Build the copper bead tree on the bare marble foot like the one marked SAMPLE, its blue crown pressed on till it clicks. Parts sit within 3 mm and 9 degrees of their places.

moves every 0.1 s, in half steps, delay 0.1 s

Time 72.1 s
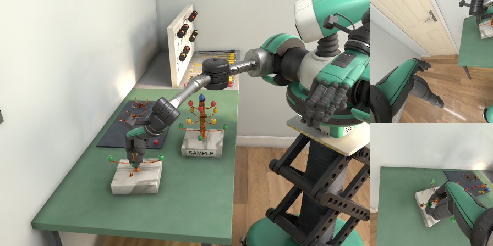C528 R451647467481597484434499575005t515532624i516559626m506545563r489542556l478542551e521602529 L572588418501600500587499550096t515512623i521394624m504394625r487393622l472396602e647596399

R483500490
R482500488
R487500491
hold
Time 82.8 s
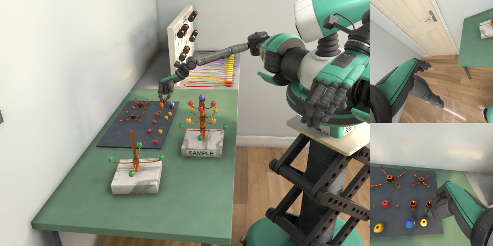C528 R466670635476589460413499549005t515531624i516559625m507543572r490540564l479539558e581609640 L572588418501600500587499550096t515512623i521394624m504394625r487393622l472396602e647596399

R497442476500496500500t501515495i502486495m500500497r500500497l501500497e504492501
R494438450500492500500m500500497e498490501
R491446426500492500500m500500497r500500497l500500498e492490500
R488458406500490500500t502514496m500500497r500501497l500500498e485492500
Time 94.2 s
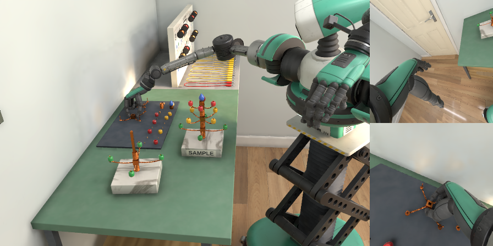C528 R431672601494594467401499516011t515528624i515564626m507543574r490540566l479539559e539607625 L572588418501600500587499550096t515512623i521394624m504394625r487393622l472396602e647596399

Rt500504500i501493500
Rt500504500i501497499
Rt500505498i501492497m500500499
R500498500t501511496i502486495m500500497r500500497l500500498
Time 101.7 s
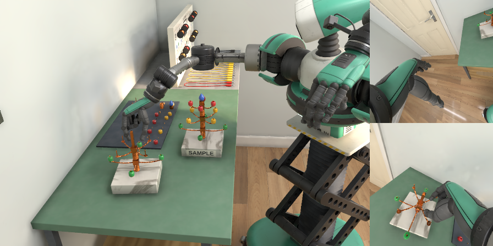C528 R451639495495595468400497507017t516524624i515568626m507544566r490542558l478541554e513604587 L572588418501600500587499550096t515512623i521394624m504394625r487393622l472396602e647596399

R521520602502496499500m499501504l501500502
R521522602m500500502r500499503l501500502
R520522600502498499500m500501502r500500502
R520522600503498497500
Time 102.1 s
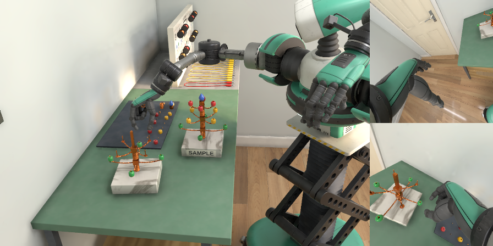C528 R454642514495595469400497505017t515524624i516569625m506543573r490541565l478540558e522605606 L572588418501600500587499550096t515512623i521394624m504394625r487393622l472396602e647596399

R521522602
R519522603502496499500
R520522600502496499500
R520520600
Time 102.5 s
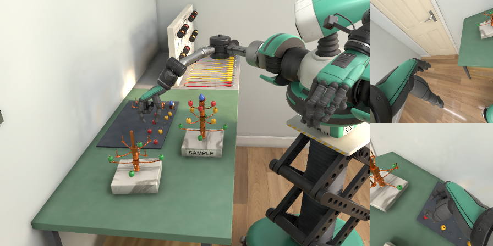C528 R458647537497596471400498504017t515524624i516569625m506544574r490541566l479540559e536605622 L572588418501600500587499550096t515512623i521394624m504394625r487393622l472396602e647596399

R520520600502498499500
R520522600e574494541
R521522602502498499500
R519522603502498499500
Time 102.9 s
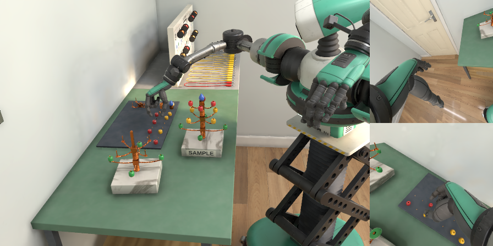C528 R463652561497596472400497501017t515524624i516569625m506544574r490541566l479540559e552603633 L572588418501600500587499550096t515512623i521394624m504394625r487393622l472396602e647596399

R518522601504498499500
R520522598502498499500
R520520590502498499500e549498511
R516520577502498499500e542502509
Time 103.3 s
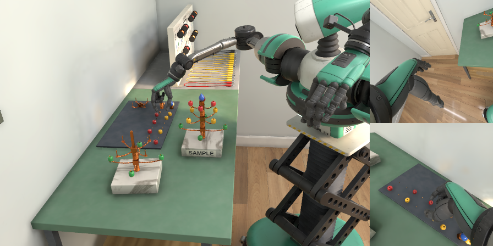C528 R467657581498596473400498500017t515524624i516569625m506544574r490541566l479540559e566600638 L572588418501600500587499550096t515512623i521394624m504394625r487393622l472396602e647596399

R510520551
R506522527
R501512510
R501504502
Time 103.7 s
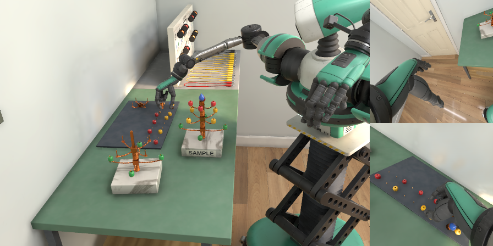C528 R470662596498597474400498499017t515524624i516569625m506544574r490541566l479540559e572600639 L572588418501600500587499550096t515512623i521394624m504394625r487393622l472396602e647596399

hold
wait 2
R499512496
R500526492501498498500
R500534492
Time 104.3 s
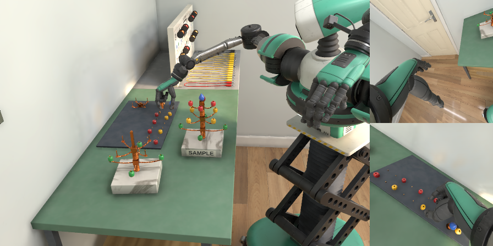C528 R470663596498597474400498499017t515524624i516569625m506544574r490541566l479540559e572600639 L572588418501600500587499550096t515512623i521394624m504394625r487393622l472396602e647596399

R500536492
R500532492
R500522494
R501512498
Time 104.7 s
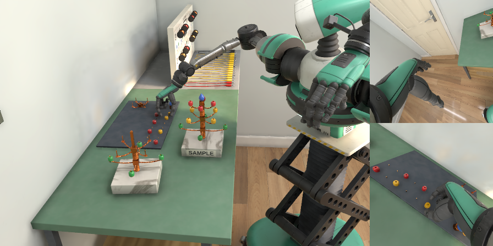C528 R470671594500597475400499498017t515524624i516569625m506544574r490541566l479540559e569600639 L572588418501600500587499550096t515512623i521394624m504394625r487393622l472396602e647596399

hold
hold
hold
R500500500t500505500i499497500
hold
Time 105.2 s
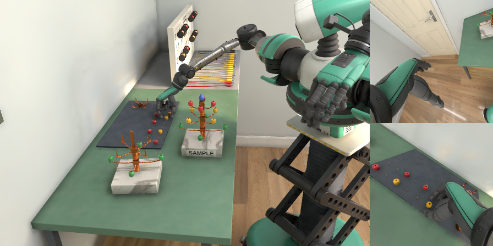C528 R470673593500597475400499498017t515524624i516569625m506544574r490541566l479540559e568600638 L572588418501600500587499550096t515512623i521394624m504394625r487393622l472396602e647596399

Rt500505500i500496500
R500500500t500504500i500496500
Rt500504500i500496500
Rt500504500i500496500
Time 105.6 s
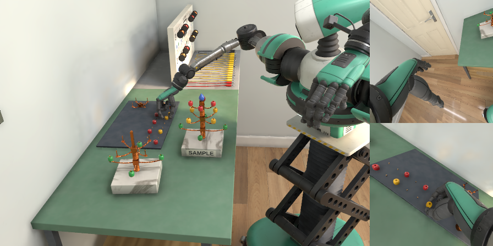C528 R470673593500597475400499498009t515531624i515565625m506544574r490541566l479540559e568600638 L572588418501600500587499550096t515512623i521394624m504394625r487393622l472396602e647596399

Rt500504500i500496500
R500496500t500499500i501495500
R500480500t500503499i500497499
R499458496t501508497i501493497m500500497r500500498l500500498e509504502
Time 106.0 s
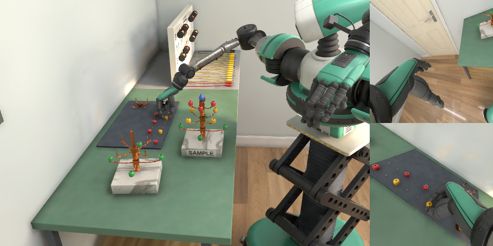C528 R470672593500597475400499498006t515532625i515562626m506544574r490541566l479540559e568600638 L572588418501600500587499550096t515512623i521394624m504394625r487393622l472396602e647596399

R493442477t501514496i501491497r500500497e500506500
R487436454t501512496m500500497l501500497
R478446429t501511497m500500497r500500497
R468458411i502490497m500500497r500500497l501501498
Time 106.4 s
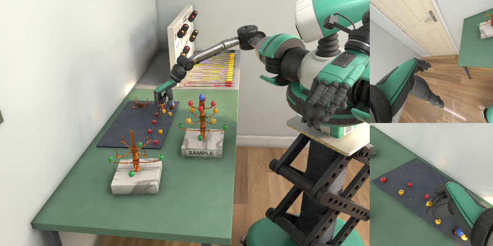C528 R468660587499597475400499498004t515535624i515562625m506544571r490540563l479540557e568601638 L572588418501600500587499550096t515512623i521394624m504394625r487393622l472396602e647596399

R466466402t501509497m500500497l500500498
R466466402m500500497r500500497l500500498
R466466402
R466468402t500509497m500500497r500501497l500501498
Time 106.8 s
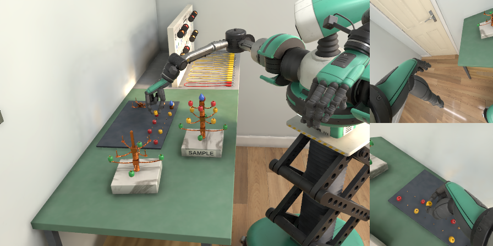C528 R460652565500597475400499498004t516534624i516562625m506544567r490540560l479540554e553602633 L572588418501600500587499550096t515512623i521394624m504394625r487393622l472396602e647596399

R466468402
R466468402m500500497r500501498l500501498
R468468401
R468466403e431498432
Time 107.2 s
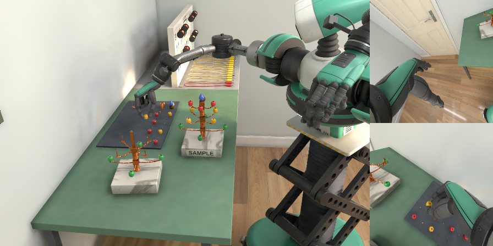C528 R453645544500597475400499498004t515534624i516562625m506544564r490541557l478541552e536605623 L572588418501600500587499550096t515512623i521394624m504394625r487393622l472396602e647596399

R468468403m500501499r500501499l500501499
R466466402
R466468402
R468468403
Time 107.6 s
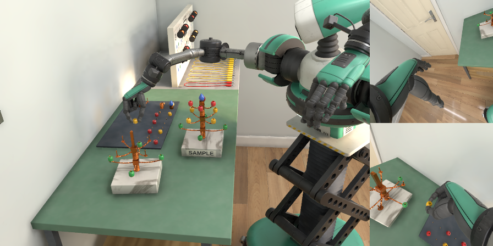C528 R446638522500597475400499498004t515534624i516562625m506545563r490542556l478542551e522604606 L572588418501600500587499550096t515512623i521394624m504394625r487393622l472396602e647597399

R470474411
R474478422
R483494447
R490508472
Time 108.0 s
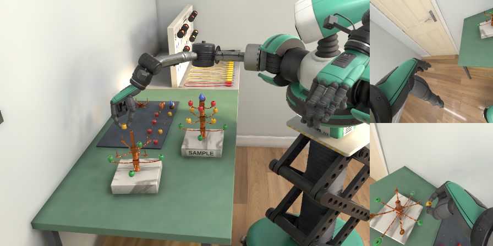C528 R440633504500597475400499498004t515534624i516562625m506545563r490542556l478542551e514602587 L572588418501600500587499550096t515512623i521394624m504394625r487393622l472396602e647597399

R495510491
R499502498
hold
hold
hold
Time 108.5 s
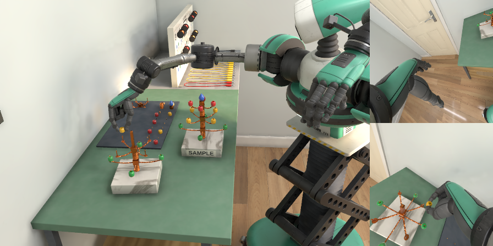C528 R439635501499597475400499498004t515534624i516562625m506545563r490542556l478542551e513603584 L572588418501600500587499550096t515512623i521394624m504394625r487393622l472396602e647597399

hold
hold
R501500502
hold
R501500502t502509498r500501499
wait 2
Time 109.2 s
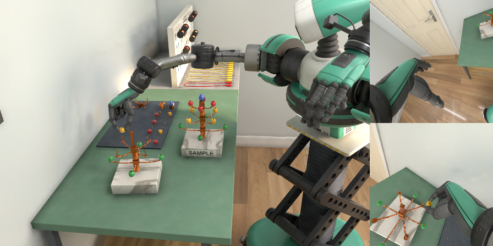C528 R439635502499597475400499498004t516534624i516562625m506545563r490543556l478542551e513603584 L572588418501600500587499550096t515512623i521394624m504394625r487393622l472396602e647597399

hold
R500500485
R501500475
R501502481
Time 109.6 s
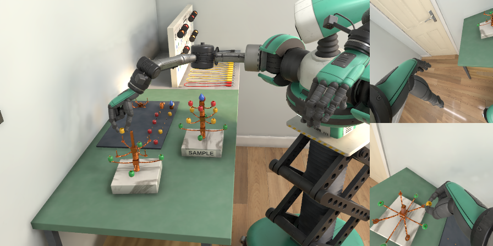C528 R439635500499597475400499498004t517534624i516562625m506545563r490543556l478542551e512603583 L572588418501600500587499550096t515512623i521394624m504394625r487393622l472396602e647597399

R500504494
R500506500
R500506500t500509497
R500506500
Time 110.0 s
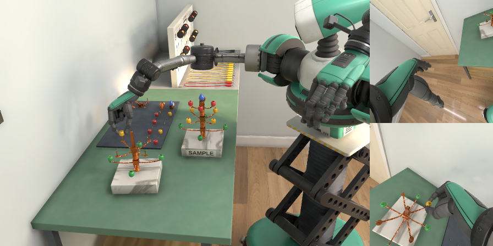C528 R439636498499597475400499498004t517534624i516562625m506545563r490543556l478542551e512603581 L572588418501600500587499550096t515512623i521394624m504394625r487393622l472396602e647597399

R502508499
R502508499
R500506500
R501504502
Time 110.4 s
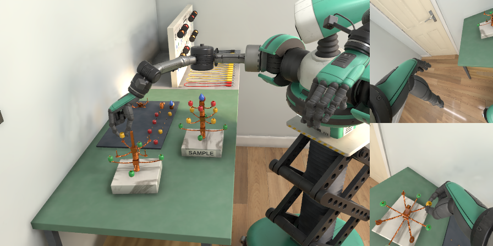C528 R439638498499597475400499498004t516534624i516562625m506545563r490543556l478542551e512604581 L572588418501600500587499550096t515512623i521394624m504394625r487393622l472396602e647597399

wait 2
R500500500
hold
R500500500499500498500
hold
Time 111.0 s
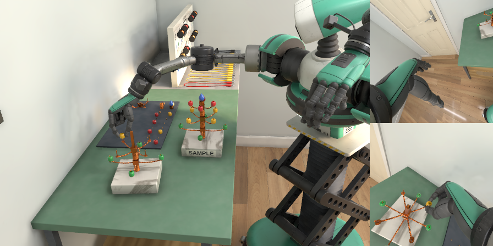C528 R439638498499597475400499498004t516534624i516562625m506545563r490543556l478542551e512604581 L572588418501600500587499550096t515512623i521394624m504394625r487393622l472396602e647597399

hold
R500506500
R502512499
R502512499
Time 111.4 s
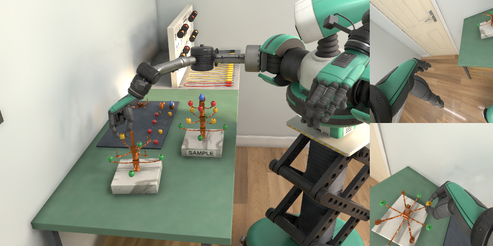C528 R439639498500597474400500498004t516534624i516562625m506545563r490543556l478542551e512604581 L572588418501600500587499550096t515512623i521394624m504394625r487393622l472396602e647597399

R501510502
hold
hold
hold
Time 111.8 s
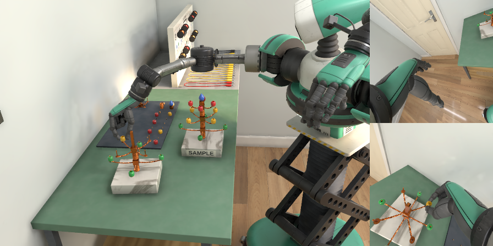C528 R439641498500597475400500498004t516534624i516562625m506545563r490543556l478542551e512605581 L572588418501600500587499550096t515512623i521394624m504394625r487393622l472396602e647597399

hold
R500500500t499507498i501492497
R500502500t500502499i500497499
Rt500499500i500501500
R500496500i500502500
R501478504t500499500i500502500
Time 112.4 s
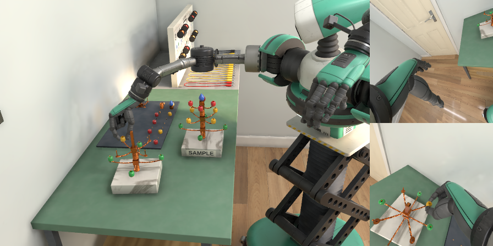C528 R439642498500597474400500498006t516533624i516562625m506545563r490543556l478542551e512605581 L572588418501600500587499550096t515512623i521394624m504394625r487393622l472396602e647597399

R502464516t500498500i500502500
R511468545500502500500t500493500i500505500m500500502r500499501l500499501
R520482571500504500500m500499505r500499502l500500503
R528500590500504500500t499495500i499503500m500498507r500498506l500499504
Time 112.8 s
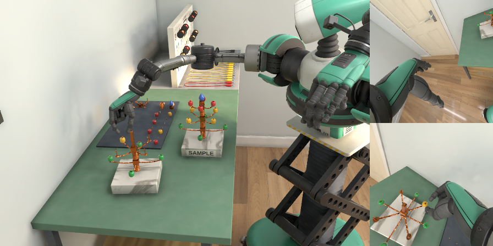C528 R440636502500597475400499499010t516530624i516566625m506545563r490543556l478542551e513603585 L572588418501600500587499550096t515512623i521394624m504394625r487393622l472396602e647597399

R533516599500504500500m500499508r500499504l501498506
R535524600500504500500m500500502
R534526598500504500500m500500502r500498503l500499502
R534526598500504500500m500500502r500498503l500500502
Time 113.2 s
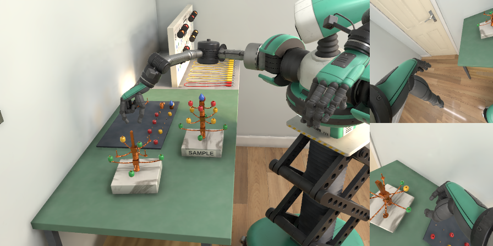C528 R446639523498597474400499502016t515525624i515569625m507544571r490541561l478540557e521605604 L572588418501600500587499550096t515512623i521394624m504394625r487393622l472396602e647597399

R535526600501504498500r500499503
R535524600501506498500m500500502
R534524598500506500500r500501502
R534526598500504500500l501499501
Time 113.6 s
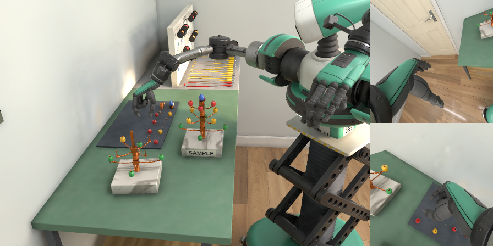C528 R453643542497597475400499505016t515525624i515569625m507543573r490539564l478540559e535605621 L572588418501600500587499550096t515512623i521394624m504394625r487393622l472396602e647597399

R534526598500504500500
R534526598502504499500
R534524598502504499500e579494538
R534524598499504498500e580494531
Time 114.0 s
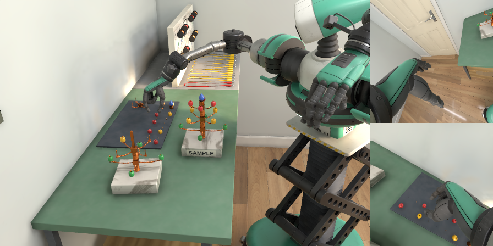C528 R461650566496597475400498509016t515525624i515569625m507543574r490540566l479539560e552602633 L572588418501600500587499550096t515512623i521394624m504394625r487393622l472396602e647597399

R532524599498506501500e577490524
R535528600500506500500e576490518
R534524596502504499500e570494513
R529522587500504500500
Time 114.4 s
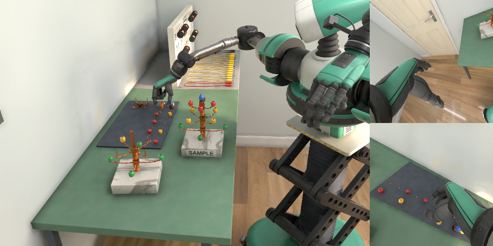C528 R468656588495597475401498513016t515525624i515569625m507543574r490540566l479539560e569601639 L572588418501600500587499550096t515512623i521394624m504394625r487393622l472396602e647597399

R526524576500504500500
R519524553
R510522526
R503514510
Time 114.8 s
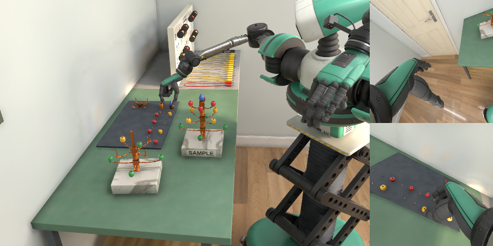C528 R474661604494597475401498516016t515525624i515569625m507543574r490540566l479539560e580599640 L572588418501600500587499550096t515512623i521394624m504394625r487393622l472396602e647596399

hold
hold
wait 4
R499500498
hold
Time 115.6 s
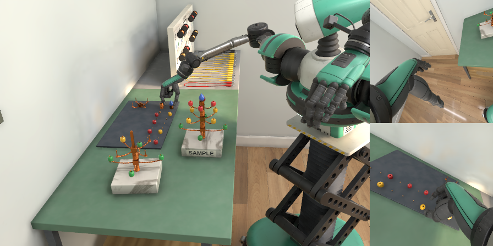C528 R474662605494597475401498516016t515525624i515569625m507543574r490540566l479539560e580599640 L572588418501600500587499550096t515512623i521394624m504394625r487393622l472396602e647596399

hold
hold
R499512496
R498524492499500498500
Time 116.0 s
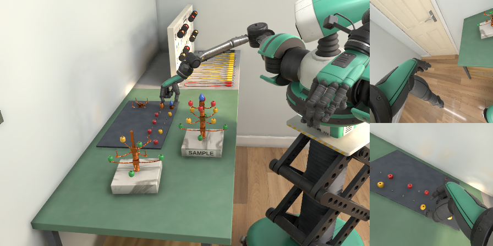C528 R474663605494597475401498516016t515525624i515569625m507543574r490540566l479539560e580599640 L572588418501600500587499550096t515512623i521394624m504394625r487393622l472396602e647596399

R497534490
R497536490e487510499
R500530492
R500522494
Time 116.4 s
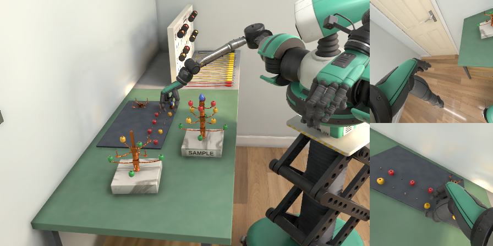C528 R473670603495597475401499516016t515525624i515569625m507543574r490540566l479539560e577600640 L572588418501600500587499550096t515512623i521394624m504394625r487393622l472396602e647596399

hold
R500502500
R500500500
hold
Rt500502500i500498500
R500500500t500504500i500496500
R500502500t500504500i500496500
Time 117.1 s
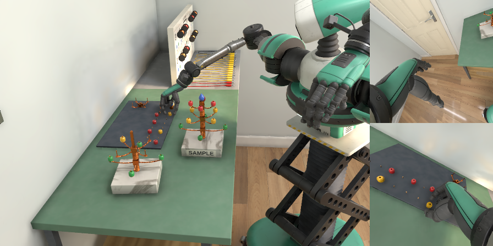C528 R473672602495597475401499516015t515525624i515569625m507543574r490540566l479539560e576601640 L572588418501600500587499550096t515512623i521394624m504394625r487393622l472396602e647596399

Rt500504500i500496500
Rt500504500i500496500
Ri501496500
Rt500503500i501495500
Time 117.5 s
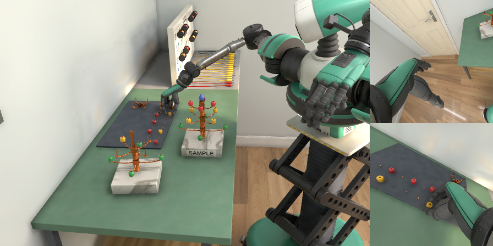C528 R473673602495597475401499516008t515530624i515564625m507543574r490540566l479539560e576601640 L572588418501600500587499550096t515512623i521394624m504394625r487393622l472396602e647596399

Rt500504500i501495500
R500496500t500503499i500497499
R500480500t500507497i500494497m500500498r500500498l500500498
R501460498t501511496i501490496m500500497r500500497l501500497
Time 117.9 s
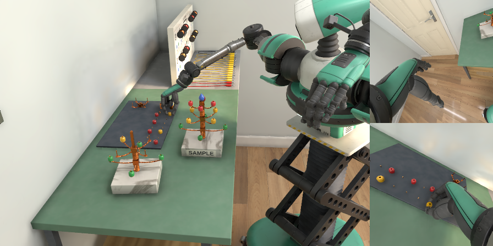C528 R473672602495597475401499516005t515532625i516561626m507543574r490540566l479539560e576601640 L572588418501600500587499550096t515512623i521394624m504394625r487393622l472396602e647596399

R498444480m500500497
R496438457m500500497r500500497l501500497
R493446431m500500497r500500497e474506497
R489456412m500500497l500500497e459512495
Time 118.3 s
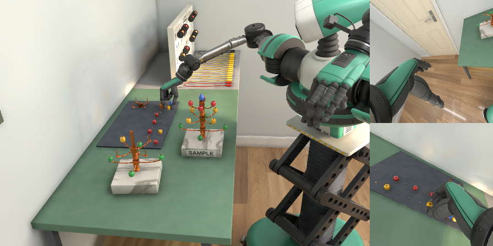C528 R473662598495597475401499516004t516533624i516560625m507544570r491540563l480539557e576599640 L572588418501600500587499550096t515512623i521394624m504394625r487393622l472396602e647596399

R489464403m500500497r499500497
R488468401
R488468401m500500497r500501497l500501498
R490470401
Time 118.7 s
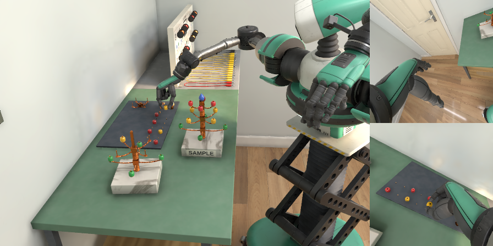C528 R471653578495597475401499516004t516533624i516560625m507544567r490540559l479539554e566601638 L572588418501600500587499550096t515512623i521394624m504394625r487393622l472396602e647597399

R490470401m500500497
R490468401
R488468401m500501498r499501499l500501499
R488468401
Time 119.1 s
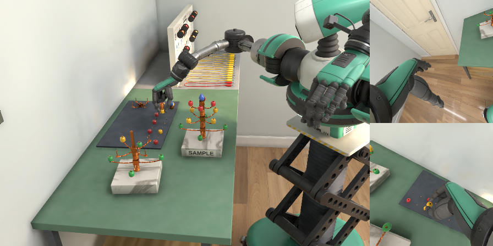C528 R469647556495597475401499516004t516533624i516560625m507544564r491541557l479540552e549603632 L572588418501600500587499550096t515512623i521394624m504394625r487393622l472396602e647597399

R490468401
R490468401r500502499l500501499e423500435
R490470401
R488468401
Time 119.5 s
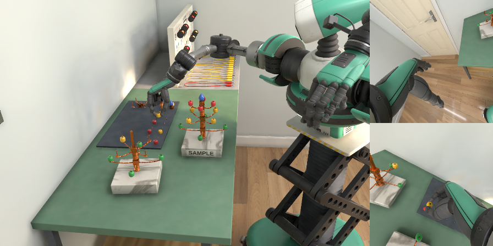C528 R467641537495597475401499516005t516533624i516560625m507545563r490541556l478541551e532604619 L572588418501600500587499550096t515512623i521394624m504394625r487393622l472396602e647597399

R488472399
R490474399
R490480399
R490484399
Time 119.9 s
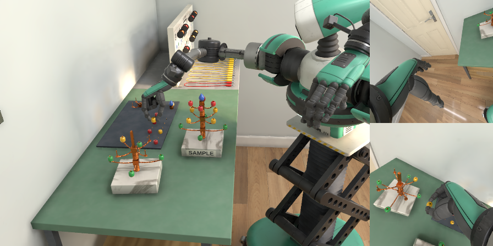C528 R464634513495597475401499516005t516533624i516560625m507545563r490543556l478542551e519603601 L572588418501600500587499550096t515512623i521394624m504394625r487393622l472396602e647596399

R489490397
R490496399
R492500407
R492504421498500501500
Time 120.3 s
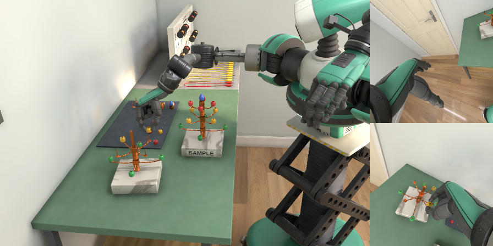C528 R462632490495597475401499516005t516533624i516560625m507545563r490543556l478542551e512602580 L572588418501600500587499550096t515512623i521394624m504394625r487393622l472396602e647596399

R493512448
R497518474
R500512492
hold
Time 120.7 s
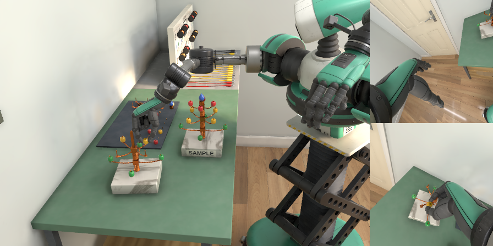C528 R461634478495597475401499516005t516533624i516560625m507545563r490543556l478542551e511602568 L572588418501600500587499550096t515512623i521394624m504394625r487393622l472396602e647596399

hold
R500500500
hold
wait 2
R498500486
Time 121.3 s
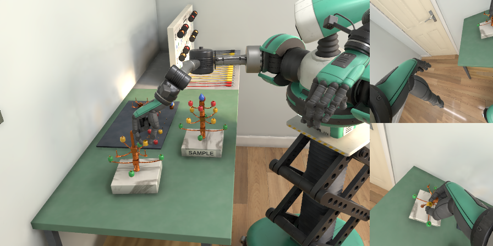C528 R461635477495597474401499516005t516533624i516560625m507545563r490543556l478542551e511603568 L572588418501600500587499550096t515512623i521394624m504394625r487393622l472396602e647597399

R494502473
R495504476
R500504492
R502504501
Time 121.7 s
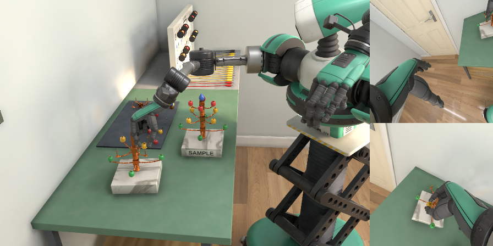C528 R460635474495597475401499516005t516533624i516560625m507545563r490543556l478542551e511603564 L572588418501600500587499550096t515512623i521394624m504394625r487393622l472396602e647596399

R501506504
R500508500
R500508500
R500506500
